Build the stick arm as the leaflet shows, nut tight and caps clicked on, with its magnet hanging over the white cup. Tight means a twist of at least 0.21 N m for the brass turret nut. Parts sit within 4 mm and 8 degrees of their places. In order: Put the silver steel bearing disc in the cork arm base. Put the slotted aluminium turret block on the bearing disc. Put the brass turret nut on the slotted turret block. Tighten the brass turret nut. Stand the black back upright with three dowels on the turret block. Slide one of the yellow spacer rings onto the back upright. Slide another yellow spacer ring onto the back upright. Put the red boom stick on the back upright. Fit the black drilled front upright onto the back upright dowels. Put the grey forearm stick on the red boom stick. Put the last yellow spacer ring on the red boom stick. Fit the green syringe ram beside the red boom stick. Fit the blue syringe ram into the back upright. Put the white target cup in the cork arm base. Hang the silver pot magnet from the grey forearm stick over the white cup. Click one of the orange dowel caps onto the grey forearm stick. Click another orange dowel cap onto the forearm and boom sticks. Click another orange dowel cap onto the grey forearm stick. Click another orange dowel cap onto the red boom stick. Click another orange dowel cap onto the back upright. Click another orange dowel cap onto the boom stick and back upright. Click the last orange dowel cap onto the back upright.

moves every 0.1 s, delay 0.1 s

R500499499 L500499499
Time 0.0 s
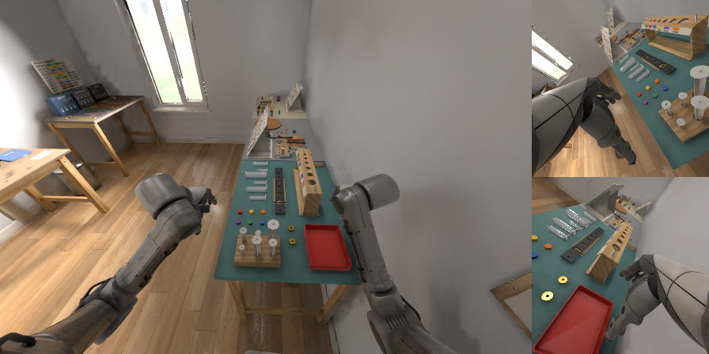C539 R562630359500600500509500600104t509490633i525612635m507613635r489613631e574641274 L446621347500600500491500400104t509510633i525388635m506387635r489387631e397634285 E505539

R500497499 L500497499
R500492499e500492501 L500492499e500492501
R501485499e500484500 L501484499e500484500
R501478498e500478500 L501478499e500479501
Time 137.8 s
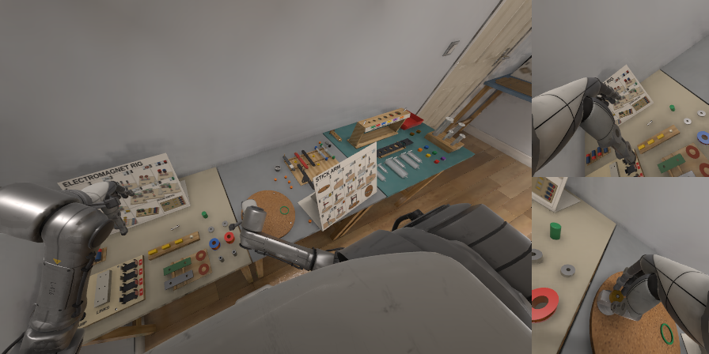C552 R475700346500600500476500597020t516532634i526569635m507567634r489546561e558648277 L397617312500600500540500409104t509510633i525388635m506387635r489387631e384630233 E476552

R500499499500499500500t500506499i499496499m500498499r500501500
R500499499500497500500t500500499i499500500m500500499r501499501
R500499500500483500500i500501500e520493520
R500499500500462500500t500500499m500501500
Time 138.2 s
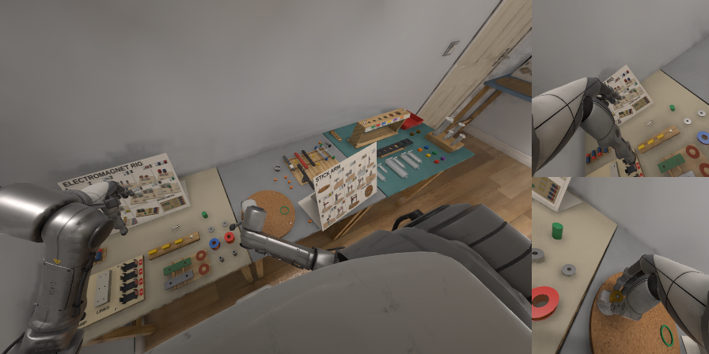C552 R475700346500600500471500596022t515531634i525570636m507568635r489546561e559648277 L397617312500600500540500409104t509510633i525388635m506387635r489387631e384630233 E476552

R501499500500449501500t500499500i500501500m500501500e550471563
R501499499499446501500i500502500m500502500
R501499499499445501500t500497500i500504499m500503499
R501499499499445501500i500503500m500503500
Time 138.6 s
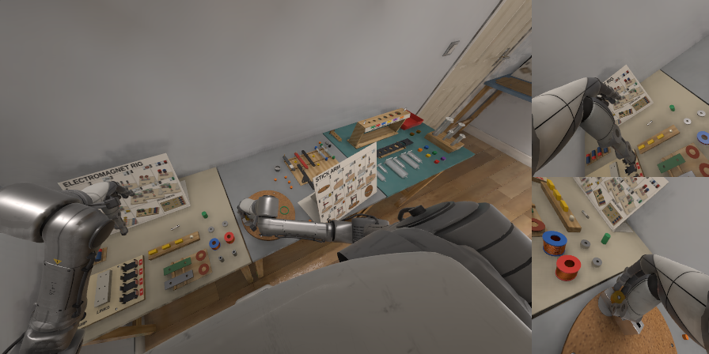C552 R474701345500600501414500552026t515529634i526571636m507570635r490546561e576638300 L397618312500600500540500409104t509510633i525388635m506387635r489387631e383631233 E476552

R502498500499450501500t500498500i500502500m500502500
R503498501498456501500
R503498501498461500500t500501500i500501500r500499504
R504498503499465499500t500501500m500501501r500499506e453437557
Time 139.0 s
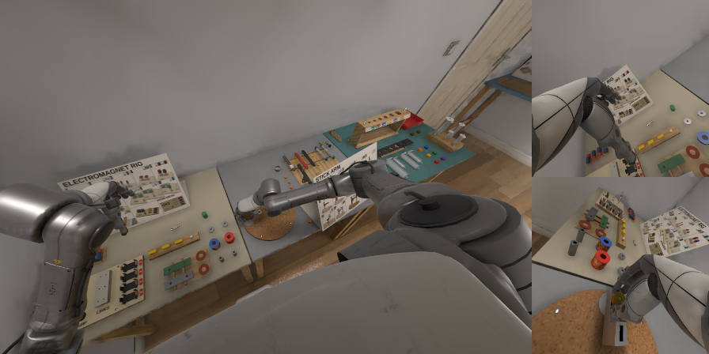C552 R474701344499600501403499476031t515526634i526574636m507573634r490546562e572604341 L397618311500600500540500409104t509510633i525388635m506387635r489387631e384630233 E476552

R503498504499466499500r500499506e456459535
R501497501499467499500r500499506e467488513
R499496497499462499500e472508500
R500498497499454499500e463513498
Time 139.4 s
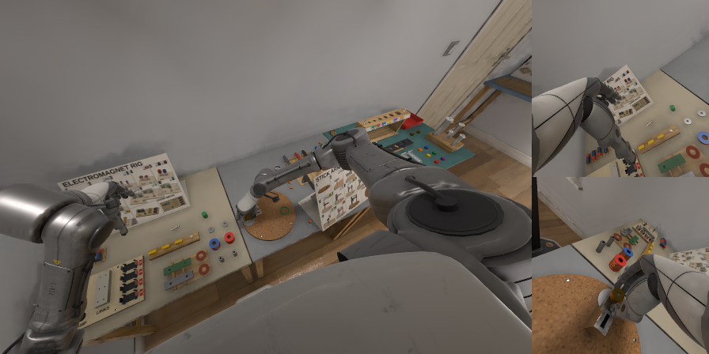C552 R476701346499600501422500438031t515528634i526575636m507574635r490544569e562595349 L397618311500600500540500409104t509510633i525388635m506387635r489387631e384631233 E476552

R500498498499448499500t500502501i500496500m500497500r500500502
R499498499499445499500t501504501i500494500m500495500
R498498499499454499500t501504500m500495500e449501497
R499498498500474498500i500499499m500499499
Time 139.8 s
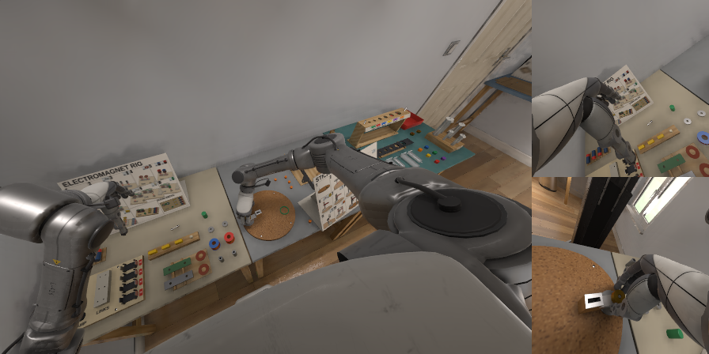C552 R475700345498600500485500401025t515530635i526571636m507571636r490544571e545599349 L397617311500600500540500409104t509510633i525388635m506387635r489387631e384630233 E476552

R501499499500500498500t501511497i499496499m500496498r500500498
R502500499500529499500t502520494i498491497m500492496r500500497
R502499499500548500500t503529489i498486496m499487495e543499502
R503499499500555500500t503531488i498485495m499487495r500500497
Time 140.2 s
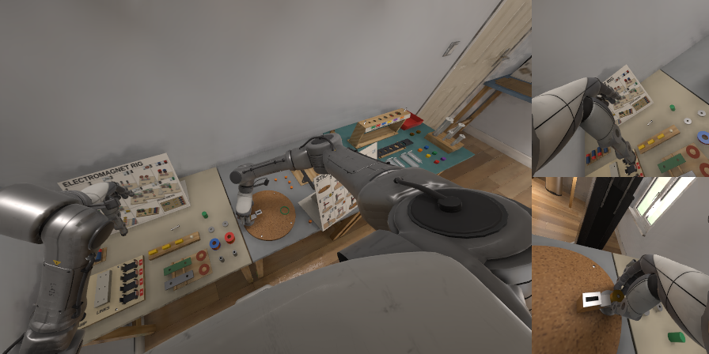C552 R475700345500600500471500404020t516532634i525569635m507569634r490544569e543599349 L397618311500600500540500409104t509510633i525388635m506387635r489387631e385631233 E476552

R502499499500553500500t503530488i498484495m500486495r500500497
R502499499500546501500t502528489m500487495r500500497
R501499498500540502500t502526490i497485495m500488495r500500497e533504492
R501499497500538502500t501523492i497487496m500489496r499500497e539526476
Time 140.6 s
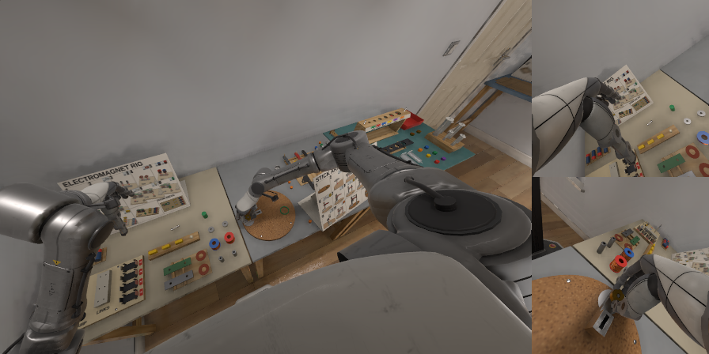C552 R475700346501600500415501448018t516534633i527569635m506568635r490544566e561597349 L397617311500600500540500409104t509510633i525388635m506387635r489387631e384631233 E476552

R500499497500538501500t501520493i497488496m500491496r499501497
R500499497500540501500t501518494i498490497m500493497r500501497
R499499497501545501500t500516495i498491497
R499499497501551501500t500515496m501494498r500501498
